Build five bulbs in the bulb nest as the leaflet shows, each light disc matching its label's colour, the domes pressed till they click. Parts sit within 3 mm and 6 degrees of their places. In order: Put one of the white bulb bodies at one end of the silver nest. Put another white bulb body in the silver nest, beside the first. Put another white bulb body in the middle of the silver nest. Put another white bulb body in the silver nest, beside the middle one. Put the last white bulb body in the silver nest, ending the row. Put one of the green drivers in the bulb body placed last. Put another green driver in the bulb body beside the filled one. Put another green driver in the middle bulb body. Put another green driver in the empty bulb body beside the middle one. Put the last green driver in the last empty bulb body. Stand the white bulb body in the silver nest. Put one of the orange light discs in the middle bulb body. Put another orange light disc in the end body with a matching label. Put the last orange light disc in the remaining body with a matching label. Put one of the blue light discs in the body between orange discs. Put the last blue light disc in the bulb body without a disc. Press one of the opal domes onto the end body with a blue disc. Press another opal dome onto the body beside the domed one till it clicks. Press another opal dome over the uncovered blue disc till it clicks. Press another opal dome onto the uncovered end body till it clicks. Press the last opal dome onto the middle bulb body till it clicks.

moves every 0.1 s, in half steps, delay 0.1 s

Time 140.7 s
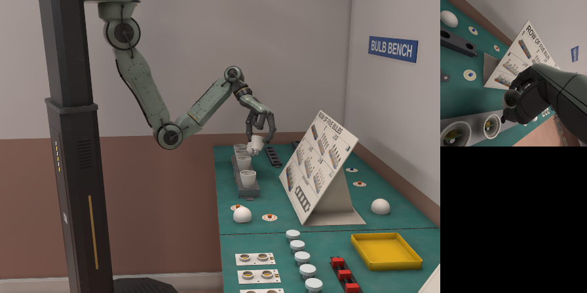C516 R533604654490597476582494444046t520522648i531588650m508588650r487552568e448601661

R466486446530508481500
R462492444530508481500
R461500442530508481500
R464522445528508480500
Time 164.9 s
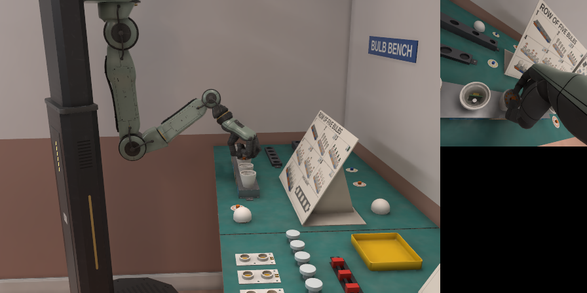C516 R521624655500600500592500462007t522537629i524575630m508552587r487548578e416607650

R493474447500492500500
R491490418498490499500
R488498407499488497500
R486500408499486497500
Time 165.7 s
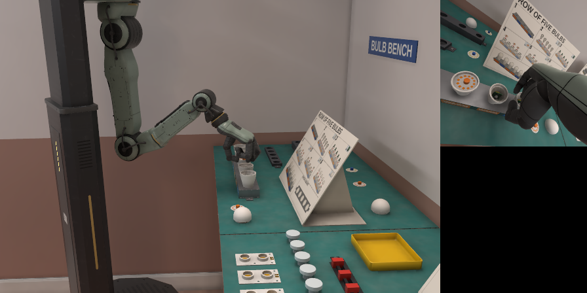C516 R517619624503600501597498478010t522536628i523577630m508552589r487548580e415607649

R488500402499484497500
R487502398499484497500
R486508395498484499500
R487528404498484499500
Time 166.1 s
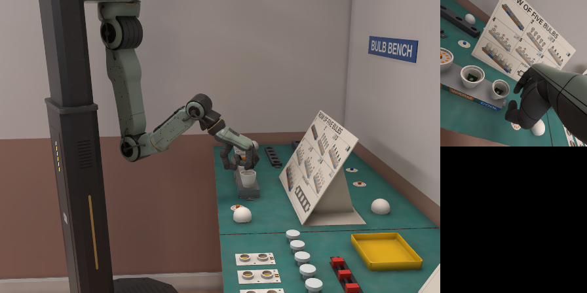C516 R514619602504600501599496491010t522536628i523577630m508552589r487548580e422607643

R490554420498486499500
R493564447498490499500
R497558478498494499500
R499538496
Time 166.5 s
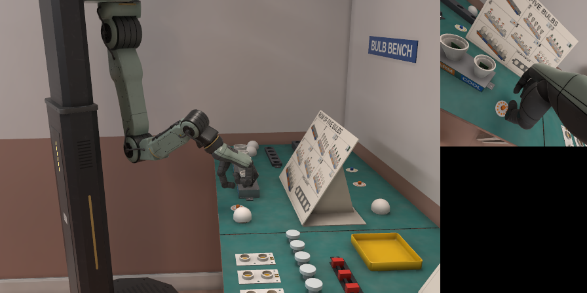C516 R512629584505600501600495502010t522536628i523577630m508552589r487548580e425606637

R499516502498500499500
hold
hold
hold
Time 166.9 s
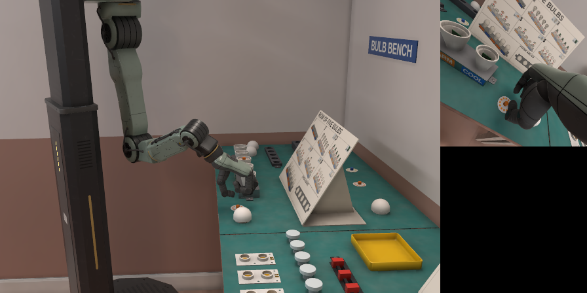C516 R512634584505600501600495503010t522536628i523577630m508552589r487548580e424606638

hold
R500516500
R498532499
R498538499
R500536500
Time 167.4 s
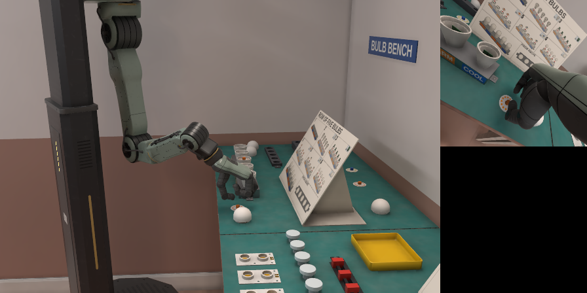C516 R512638584505600501600495503010t522536628i523577630m508552589r487548580e423606639

R500528500
R500518500
R500510500
hold
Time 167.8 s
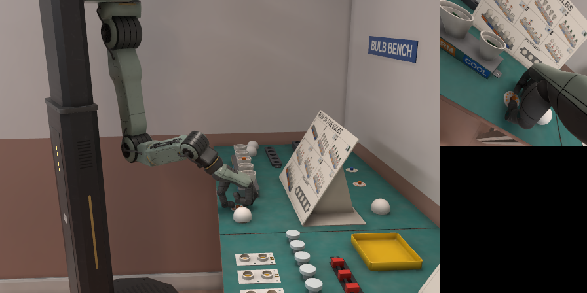C516 R512644584505600501600495503010t522536628i523577630m508552589r487548580e422606640

hold
Rt500503500i500497500
Rt500505500i500495500
hold
Ri500495500
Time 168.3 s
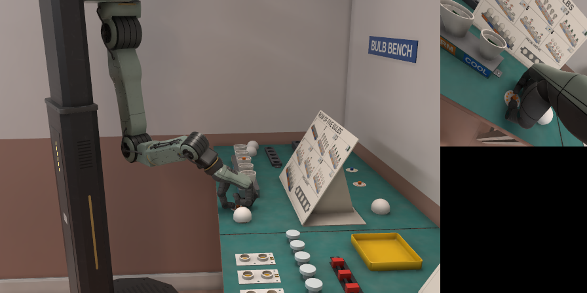C516 R512644584505600500600495503006t522538628i524575630m508552589r487548580e422606640

Rt500496500i500495500
Ri500495500
Ri500495500
Ri500499500
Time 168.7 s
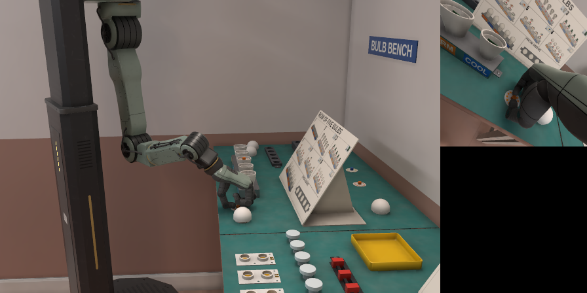C516 R512644584505600500600495503004t522537628i524569631m508552589r487548580e422606640

Rt500502500i500499499m500500499r500500499
Rt501505499i501498498m500500497r500500496
Rt501506498i501495497m500500496
Rm500500496r500500496
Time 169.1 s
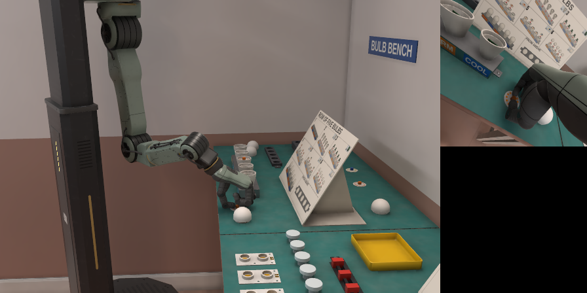C516 R512644584505600500600495503003t522538628i525567630m508552588r487548578e422606640

Rt501505499i501495499m500500496r500500497
Rm500500496r500500497
Ri501495498m500500496r500500497
Rt500506498i500494497m500500496r500501497
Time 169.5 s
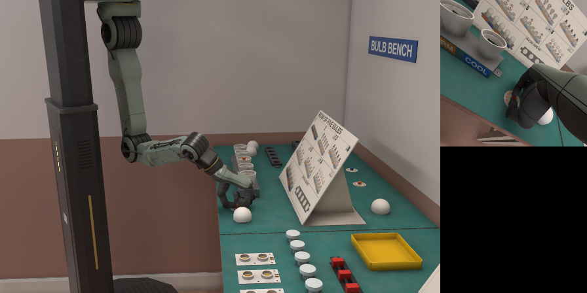C516 R512644584505600500600495503001t522539628i525566630m508552583r487549574e422606640

Rm500500496r500501497
R500492500
R500476500m500501497r500501497
R501454504
